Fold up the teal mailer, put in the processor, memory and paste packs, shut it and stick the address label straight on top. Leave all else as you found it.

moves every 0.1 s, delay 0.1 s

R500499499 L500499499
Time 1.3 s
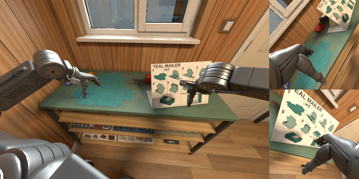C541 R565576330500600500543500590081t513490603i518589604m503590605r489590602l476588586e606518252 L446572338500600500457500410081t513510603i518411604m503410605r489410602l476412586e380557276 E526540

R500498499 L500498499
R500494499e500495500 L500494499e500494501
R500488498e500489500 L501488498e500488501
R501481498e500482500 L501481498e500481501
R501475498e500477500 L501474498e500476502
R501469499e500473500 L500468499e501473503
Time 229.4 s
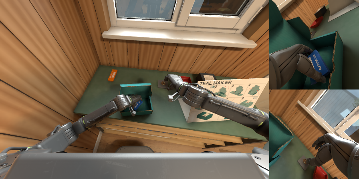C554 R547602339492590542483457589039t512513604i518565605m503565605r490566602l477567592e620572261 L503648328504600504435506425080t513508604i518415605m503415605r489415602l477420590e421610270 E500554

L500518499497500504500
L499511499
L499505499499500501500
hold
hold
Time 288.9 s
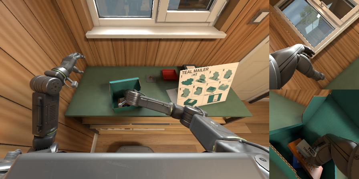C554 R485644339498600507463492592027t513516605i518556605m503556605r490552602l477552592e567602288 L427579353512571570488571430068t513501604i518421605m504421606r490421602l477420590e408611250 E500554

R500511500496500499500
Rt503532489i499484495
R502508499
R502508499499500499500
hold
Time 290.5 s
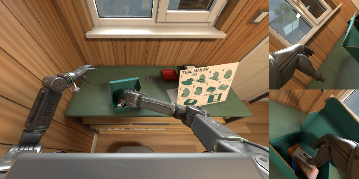C554 R483634336493598518461480590031t512514605i517558605m503559605r490558603l477558592e570601288 L432603354518587545456548424078t513506604i518416605m504415606r490415602l476415587e396602250 E500554

L509545502487518508500
L510545502487517508500
L510544502486517508500
L511543502487517508500
L510540501488516508500
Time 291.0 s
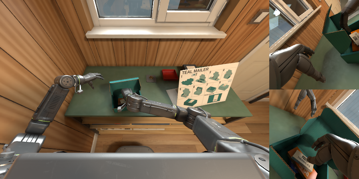C554 R482631334489596525461473588029t513518605i518559605m503559605r490560602l477562592e571602287 L436622355517596524434529430078t513506604i518416605m504415606r490415602l476415587e396599259 E500554

L509534501490514507500
L506522500493509505500
hold
L502504499
hold
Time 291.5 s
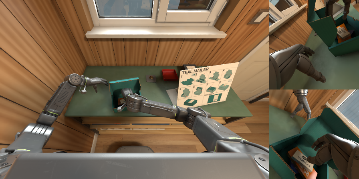C554 R482631334489596525461473588029t513518605i518559605m503559605r490560602l477562592e571602286 L438634355512599509421515440078t513506604i518416605m504415606r490415602l476415587e400599266 E500554

hold
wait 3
L502499499
hold
L502499499
hold
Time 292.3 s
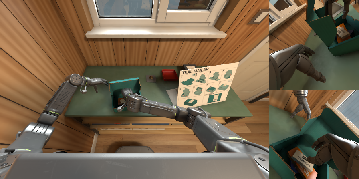C554 R482631334489596525461473588029t513518605i518559605m503559605r490560602l477562592e571602287 L439635355511599508421514440078t513506604i518416605m504415606r490415602l476415587e400599267 E500554

hold
Re502494507
R500499499e505482517
Re506471527
Re505463532
Re503459533
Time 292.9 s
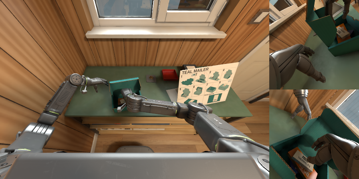C554 R482631334489596525461472588029t513518605i518559605m503559605r490560602l477562592e571598291 L439635355511599508421514440078t513506604i518416605m504415606r490415602l476415587e400599267 E500554

Re501459531
hold
R502499499
Re500491505
hold
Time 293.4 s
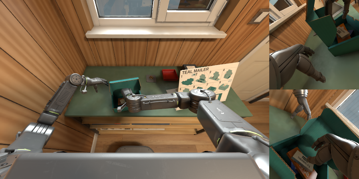C554 R482631334489596525461473588029t513518605i518560605m503559605r490560602l477562592e572585300 L439634355511599508421514440078t513506604i518416605m504415606r490415602l476415587e400599267 E500554

hold
hold
hold
R506491488t500496500i500505500m500505500r500505500l500504500
R510483477t500491500i500509500m500510500r500509500l500509500
R513479472t500492500i500508500
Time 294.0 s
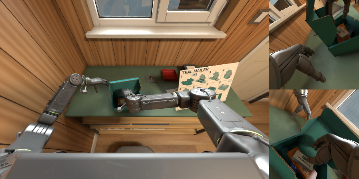C554 R483630333489596525461473588033t513516605i518562605m503562605r490563602l477565592e573584301 L439635355511599508421514440078t513506604i518416605m504415606r490415602l476415587e400599267 E500554

R512479472e512495499
R510481475e508488505
R506481475500499501500e500464519
R507481475e486424536
R512470478500498500500e487406536
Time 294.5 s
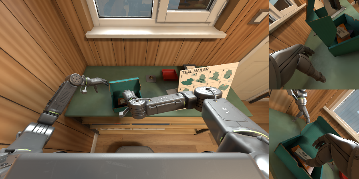C554 R486622322488596525461472588047t512510605i518569605m503569605r490569602l477571592e575575305 L438635355511599508421514440078t513506604i518416605m504415606r490415602l476415587e400599267 E500554

R517458482499497498500e493407525
R513448500498493497500e509420510
R505445520498490497500e516431500
R498445538498488498500e519439494
R493448549498487499500e515447492
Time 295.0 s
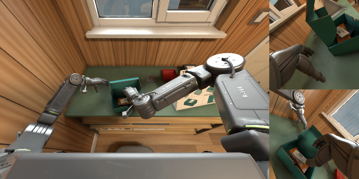C554 R490605322488596523453474584047t512510605i518569605m503569605r490569602l477571592e577543311 L439634355511599508421514440078t513506604i518416605m504415606r490415602l476415587e400599267 E500554

R488454556498488500500
R484462561499490500500
R481474564 L501499499
R479485564500497501500e474490506
R481492557
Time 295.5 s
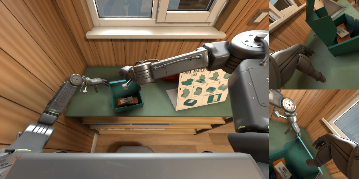C554 R484591344487597519442477578047t512510605i518569605m503569605r490569602l477571592e575532310 L439635355511599508421514440078t513506604i518416605m504415606r490415602l476415587e400599267 E500554

R484496547
R490498531
hold
hold
hold
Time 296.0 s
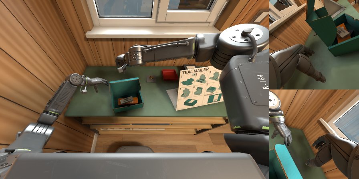C554 R478589359486597519441476577047t512510605i518569605m503569605r490569602l477571592e569531311 L439634355511599508421514440078t513506604i518416605m504415606r490415602l476415587e400599267 E500554

hold
hold
R501507495498500499500
R502513491496500497500
R503518487495500496500
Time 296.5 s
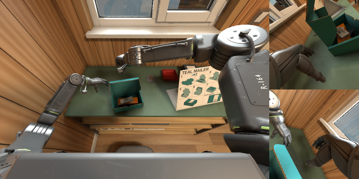C554 R478591358487598517441478578047t512510605i518569605m503569605r490569602l477571592e568532312 L439634355511599508421514440078t513506604i518416605m504415606r490415602l476415587e400599267 E500554

R504519485495500495500 L503499500500501500500
R504519481495500496500e498503501 L515500503499504501500
R505518476496500497500e502503500 L529501506498507502500
R507517472e504506500 L543502510496511503500
R508516468e509507499 L552503512496513504500
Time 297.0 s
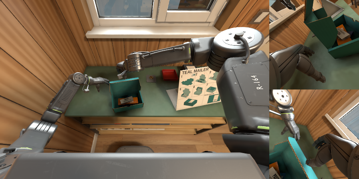C554 R480598352491599512440485579047t512510605i518569605m503569605r490569602l477571592e568533312 L444635356511599506418512444078t513506604i518416605m504415606r490415602l476415587e402599269 E500554

R509518465 L557503514495515504500
R509522463 L559503514495515504500e536489542
R508526462 L559502514495515504500e539485543
R508530463501500501500t500498500 L558503513496515504500e539481542
R507534466504500503500 L555507510496514504500e539481537
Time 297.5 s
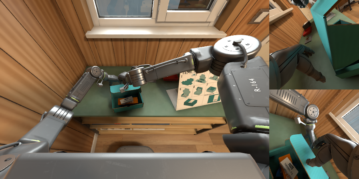C554 R483607337492599512440486579045t512511604i518569605m503569605r490569602l477571592e572540312 L468637362505600496408504462078t513506604i518416605m504415606r490415602l476415587e418596288 E500554

R507535471506500505500 L549511506497512504500
R507529478509500507500m500500501 L535517499498508503500
R506524487511500509500m500502502 L521522493
R505517493513500511500i500501500 L510521488
R503511495514500512500m500503502r499502501 L505515485
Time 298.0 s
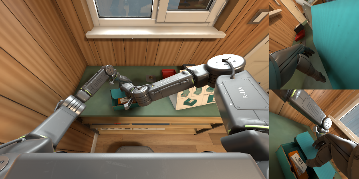C554 R485616330483596523442471576046t512509604i518569605m503568604r490569601l477571592e575552311 L480643363501600493404499472078t513506604i518416605m504415606r490415602l476415587e428593295 E500554

R503507493516500512500t500501500r499502501e513535488 L503507486
R504507493516500512500m500504502e513533487
R504507493516500512500e511533486 L501503492t506499501
R504508495515500512500e510531486 Lt507499501
R502511497511500509500r500499500 L500503495t508499501i502500500
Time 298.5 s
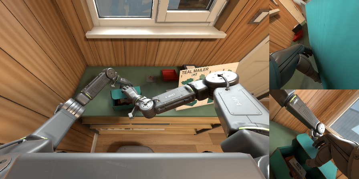C554 R486618328468584543449446567048t512510604i518569605m504571606r489571602l477571592e581565306 L481645360501600493404499473079t508507604i516416605m504415606r490415602l476415587e427595292 E500554

R501514501 L500502496t509498501
R499514506m499498500 Lt510498501i502500500
R498512510500500499500m499497500 Lt511498501
R497510513495500496500m499496500r500499500 Lt512499501
R496510514490500492500 Lt513499501
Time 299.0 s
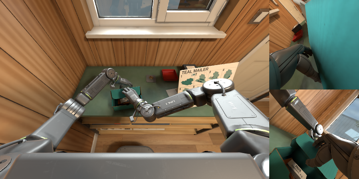C554 R485621329463579549452438563047t512510604i518569605m503570606r490570601l477571592e582572304 L481645360501600493404499473078t509506604i517415605m504415606r490415602l476415587e426595292 E500554

R495509513486500490500m500499499 Lt512498501i503500501
R496506511485500489500e487474514 Lt512498501
R496505509484500489500r500501501 Lt511498500
R497504508485500489500r500502501l497502499 Lt510498500
R497506508486500490500 Lt505498501i501500500
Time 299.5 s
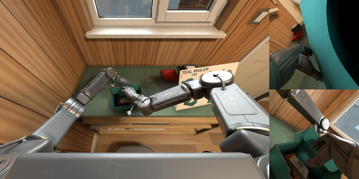C554 R484624332474590536446456571046t512510604i518569605m503569605r490566602l478570592e579566307 L481645359500600491404498474079t515506605i519415606m504415606r490415602l476415587e427595292 E500554

R497508508488500491500r499504500l498502499 Lt498493502i499502501m500502500
R498510506490500493500r499505500 Lt498490502i499504501m500503500
R499512504493500495500 Lt498491501
R500513501m500502500r499504500 Lt499491501i501504501m500502500
R501513499l501499501 Lt499496500
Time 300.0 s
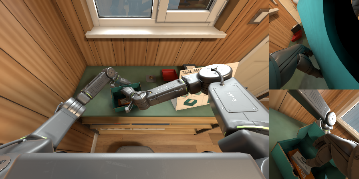C554 R484628333482596524442470576046t512510604i518569605m503569605r490569603l476572591e574561310 L482645359501599490403499474065t513495606i516418606m504418605r490415602l476415587e427595293 E500554

R501512496500500500500e498507499 Lt499511498i502496499m500497500
R502511494501500501500r499502500 Li502495498
R502511493502500502500 Lt500510498i503495498
R502510492502500502500m500499500r499502499 Li503495498
R502510492r499501499 Li503496498
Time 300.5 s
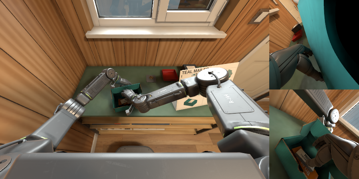C554 R485632331481595525443469576047t512510604i518569605m503570605r489570603l477571592e574564309 L482645359501600492404499473077t512506605i517417606m504415606r490415602l476415587e427595292 E500554

R502508493 Li503496497
Li503495497
R501503497 Li502495496
hold
Li501498499
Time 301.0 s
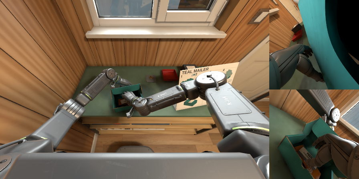C554 R485635329481595526443468576046t512510604i518569605m503569605r489570602l477571592e575568308 L482646359501600492404499473080t512506604i519413603m504415606r490415602l476415587e427596292 E500554

Rr500500501 Li500501501
Li500502502
R501499498
R502494491r501500500 Li500501501
R504489483 Li500501501
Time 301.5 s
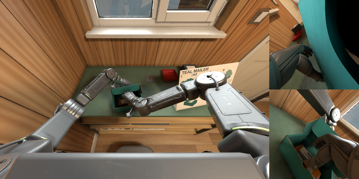C554 R485635328481595526443468576046t512510604i518569605m503569605r489569603l477571592e575568307 L482645359501600492404499473079t513506604i518413604m504415606r490415602l476415587e426596291 E500554

R505483478e507493500
R506479475r500502500e507491500 Li500502501
R506473474e507487501 Li500502501
R506466474e507483502 Li500502501
R505458477r499502499e507478503 Li500502501
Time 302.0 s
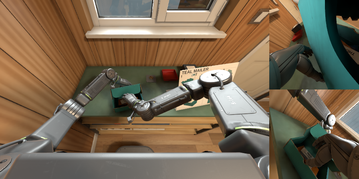C554 R487626319480595526443468576046t512510604i518569605m503569605r490570603l477571592e578564307 L481646359501600492404499473079t513506604i518414605m504415606r490415602l476415587e426596291 E500554

R504452481r499500500e506472504
R502449491r500499500e505466504
R499449502e505462504
R496457517499499499500e504461503 Li500501500
R494468529498498498500
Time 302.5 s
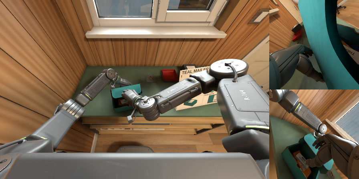C554 R488608317481595526443468576046t512510604i518569605m503569605r490570602l477571592e580552309 L481645359501600493404499473078t513506604i518416606m504415606r490415602l476415587e426596291 E500554

R492480538497498497500
R492489542496498497500 Li500500499
R492495540496498497500 Li500499499
R493497535496498498500e493486502
R495498524 Le501498500
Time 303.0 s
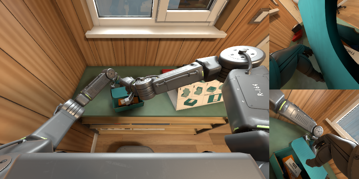C554 R485603333484597520439475575046t512510604i518569605m503569605r490570602l477571592e578543310 L481645359501600493404499473078t513506604i518416605m504415606r490415602l476415587e426596291 E500554

hold
hold
hold
hold
hold
R499511503498500498500
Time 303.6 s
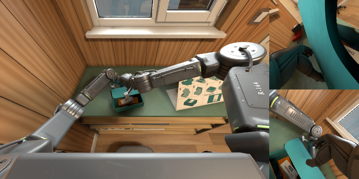C554 R484603336484597519439476575046t512510604i518569605m503569605r490570602l477571592e577541310 L481646359501600493404499473078t513506604i518416605m504415606r490415602l476415587e426596291 E500554

R498521508496500496500
R497529511494500494500
R497530511493500494500
R497528508494500495500
R498526505
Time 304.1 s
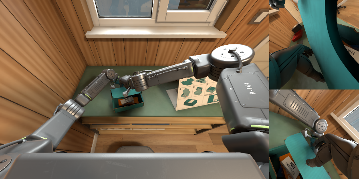C554 R483612339490599512438484577046t512510604i518569605m503569605r490570602l477571592e573544311 L482646359501600493404499473078t513506604i518416605m504415606r490415602l476415587e426596291 E500554

R500522500
R501519495e499514500
R503517492503500502500e502515499
R504515489505500504500e507519497
R504515488506500505500t501500500e511524495
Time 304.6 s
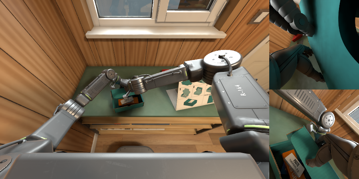C554 R484620338491599512438485577047t512510604i518570605m503569605r490570602l477571592e572550312 L482646359501600493404499473078t513506604i518416605m504415606r490415602l476415587e426596291 E500554

R504514488506500505500e511526494
R503516489505500504500e510525494
R502515491504500503500i500498500e506522495
R501512493503500502500t499500500i500497501e503514497
R501507496t499501500e501509498
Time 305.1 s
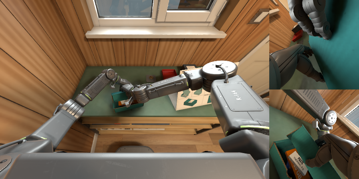C554 R484626335486597518439477575049t513508604i517571605m503569605r490570602l477571592e575559310 L481646359501600493404499473078t513506604i518416605m504415606r490415602l476415587e426596291 E500554

Ri500496500
Ri500499500r500498500l500499500
Rt500508500i500497500m500498500r500495500l500496500
Rt500509500i500496500
Rl500497500
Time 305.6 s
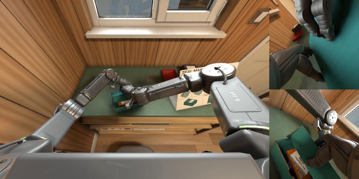C554 R485626335485597519439476575047t513510605i517571605m503568605r490566602l477568592e575559310 L481646359501600493404499473078t513506604i518416605m504415606r490415602l476415587e426596291 E500554

R500505498499500499500m500498500
R500509497
R501513495t500503499m500499500
R501514494500499500500t500502500i500498500
R502513493501499501500t499501500m500501500
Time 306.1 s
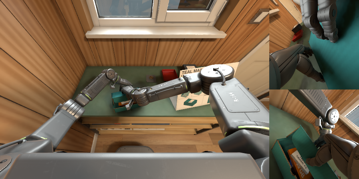C554 R485629334485597519439476575044t514511605i517570605m503567605r490565602l477566592e575562309 L481646359501600493404499473078t513506604i518416605m504415606r490415602l476415587e426596291 E500554

R502513493502500502500t499500500
R503512492503500503500i501500500
R503512492503500503500
R503511492502500501500t499501499
R502510493500500500500t499501500
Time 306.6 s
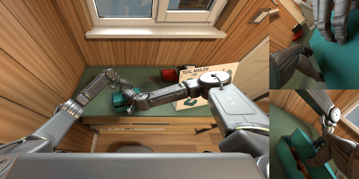C554 R485633332482596522439471574048t513509605i518571605m503570605r490565602l477566592e577567307 L481646359501600493404499473078t513506604i518416605m504415606r490415602l476415587e426596291 E500554

R501507495499500499500t499502500
Rt499506500i500497500m500496500
Rt500509499i500495500
hold
hold
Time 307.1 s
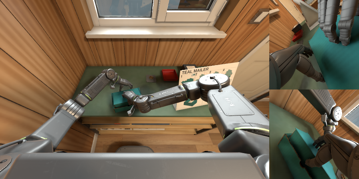C554 R486635330482596522439472574048t513510604i518571605m503571605r490565602l477566592e577569306 L481646359501600493404499473078t513506604i518416605m504415606r490415602l476415587e426596291 E500554

hold
hold
R503503497501500501500t499505500i500496500
R506504495502500501500t499502500i500498500m501498500r500502500l500503500e505503497
R507505492500500500500t499495501i500503501m501503500r500509500l500506500
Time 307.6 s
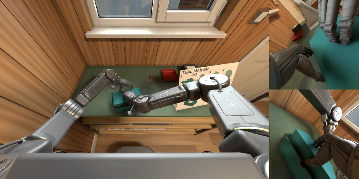C554 R486635330482596523439471574047t513511604i518571605m503571605r490565602l477566592e577569306 L481646359501600493404499473078t513506604i518416605m504415606r490415602l476415587e426596291 E500554

R506505491497500497500t499490500i500506500m500506500r500513500l500511498
R504506491494500495500t499490500i500506500m500506500r500511500
R502507491493500494500m500504500
R501508493493500495500t500498500i500501500l500501500
R501510494494500495500
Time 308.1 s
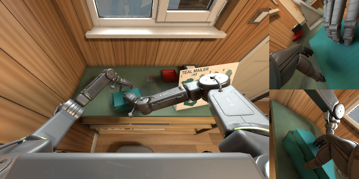C554 R488638327486597518438477575067t512500605i518580605m503580605r490578602l477578590e577569306 L481646359501600493404499473078t513506604i518416605m504415606r490415602l476415587e426596291 E500554

R501512496i500499500m501498500l500501500
R501514497m501497500
R500513498i500498500m501496500l500501499
R500511498m501494500
hold
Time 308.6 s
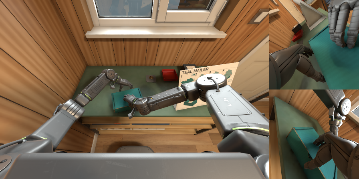C554 R488642326489598515438481576068t512501605i518579605m503583604r490579602l478577591e576570307 L481646359501600493404499473078t513506604i518416605m504415606r490415602l476415587e426596292 E500554

Rm501492501l499502499
Ri500498501
Rm501490502
Ri500498501
Rm501489502
R500506499i500497501m501488502
R500500499i500498500m501487501e496492504
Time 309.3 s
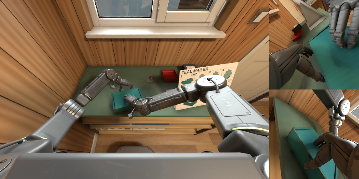C554 R488642327488598516438479576067t512501605i517579606m503582605r490579602l478576591e576571307 L481646359501600493404499473078t513506604i518416605m504415606r490415602l476415587e426596292 E500554

R500492499i500498500
R501484498m501487501
R502476498m501489501
R506469498i500501500m500501500
R509466497m499507500e511473503
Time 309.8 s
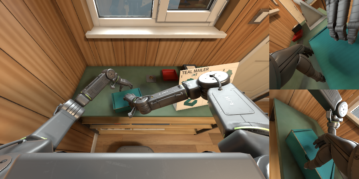C554 R489636326489598514438482576060t512501605i517577606m504570606r490579602l477577591e577565307 L482646359501600493404499473078t513506604i518416605m504415606r490415602l476415587e426596291 E500554

R510468498m499508499
R509473498
R506481498
Rm500501500
hold
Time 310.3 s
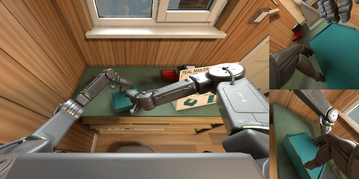C554 R492626325489598514438482576064t512501605i518578606m503578605r490579602l477577591e581558308 L481646359501600493404499473078t513506604i518416605m504415606r490415602l476415587e426596291 E500554

hold
hold
hold
R515499496501502501500t500505500i500496500m500494500r500495500l500495501 L498494506500498500500t500494500i500507500m500505499r500505500l500503501
R531498493503505502500t500510500i500490500m500489500r500490500l500489501 L496488512500496500500t500488500i500513500m500511499r500511500l500507503
R550497490505509503500t500511500i500490500m500488500r500489500l499489500e545504475 L496477513500495500500t500488500i500513500m500512500r500511500
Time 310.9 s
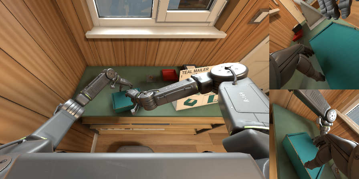C554 R494626325489598515438482577059t513503605i517575606m503574605r490576602l478573592e582558307 L481645360501600493404499472070t513502605i518421605m504418605r490418602l477417588e426596291 E500554

R561496488507511503500t500510500i500490500m500490500r500489500l499493499e554504466 L498468510501496500500t500489500i500512500m500513500r500511500l500508503
R567496486508512503500t500508500i500496500m500495500r500495500l499499499e559504457 L497461501502494499500t500495500i500506500m500507500r500510500l501510502
R569496485508512503500t500503500i500495500m500497500r500496500l500499500e560503449 L496461492503490498500t500495500i500504500m500505500r500505500
R570496484508513503500t500499500i500498500e558501442 L494468483505485497500t500499500i500500501m499500500r500503500l500506500
R570495484508513503500t500506499i500494499m500497499e556497435 L494478477506481496500t500491499i500505500m500502500
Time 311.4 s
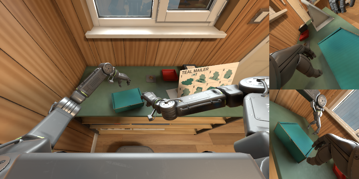C554 R520624320487596527453471583035t513515605i517563606m503562605r490563603l477564592e607559289 L479631361503600496408501461043t513489605i518434605m503433605r490433602l477431592e420593291 E500554

R571495484508513504500t500502500i500499500m500499500e550494428 L493486473507479495500t500499500i500501500l500501500
R571496485508513504500t500501500e546494420 L494490470507478495500t500494499i500504499m500502500r500501500
R571496485508513503500m500501500 L494492469507478495500t500501500i500498500
R571496485508513503500l500501500 L494492469507478495500
R570496485508513503500 L494492470508478495500
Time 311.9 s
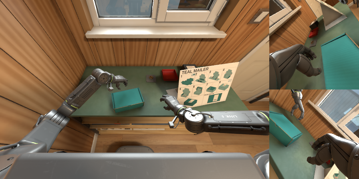C554 R548622316488591539470459586032t512517605i517562606m503562605r490563603l477564592e625556259 L477627351508599508424511436038t513485604i518436605m503435605r490434602l477432592e409600277 E500554

R567496486508512503500 L494493470508478495500
R558497487507511502500 L494493470508477495500
R547498489506509501500 L494493470507477495500
R530499492 L493493470507477495500
R516499496 L494493471507478495500
